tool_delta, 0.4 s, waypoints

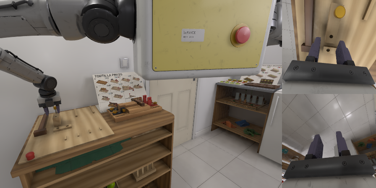R 448 89 824, 0 100 1, -10 -1 99, 35. L -494 261 655, -14 96 25, 86 0 51, 40. Base. Camera 367, -1 26 97, 100 2 0

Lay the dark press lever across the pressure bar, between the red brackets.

R500500500 L517436544501503500500 B500500500
